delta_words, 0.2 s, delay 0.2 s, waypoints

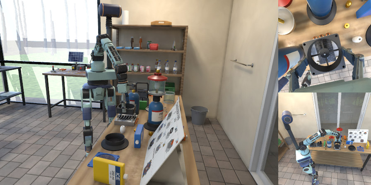R -78 467 1294, 14 99 -2, -15 0 -99, 119. Base. Camera 573, 1 26 97, 100 -3 0

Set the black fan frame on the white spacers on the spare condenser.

R down 1 close 9 B500500500
